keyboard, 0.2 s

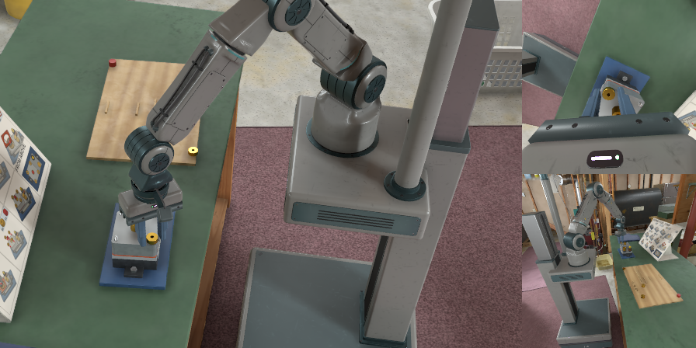R -121 1180 1071, 1 100 0, -88 1 -47, 30. Base. Camera 1286, 5 68 73, 100 -8 0

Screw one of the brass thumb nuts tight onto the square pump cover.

> q22
